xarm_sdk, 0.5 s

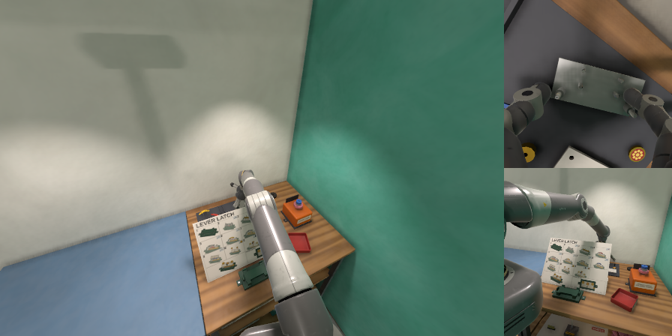R 878 90 43, 24 12 -96, 75 -66 10, 89, tips 0 -58 176, 30 125 157, 0 55 178, -30 125 157. Base. Camera 28 143 909, 82 -13 -56, -15 -99 0
arm.set_servo_cartesian([877.9, 90.1, 43.4, 174.1, -14.4, 50.0])
arm.set_gripper_position(499)
arm.move_thumb(0.0, -57.8, 176.1)
arm.move_index(30.3, 125.0, 156.6)
arm.move_middle(0.0, 54.9, 177.9)
arm.move_ring(-30.3, 124.5, 156.8)
base.move(0.0, 0.0, 0.0)

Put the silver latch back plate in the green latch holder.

arm.set_servo_cartesian([877.8, 90.0, 43.3, 174.1, -14.4, 50.0])
arm.set_gripper_position(344)
arm.move_thumb(0.0, -51.2, 176.2)
arm.move_index(30.3, 124.4, 156.9)
arm.move_middle(0.0, 45.0, 178.0)
arm.move_ring(-30.3, 123.5, 157.8)
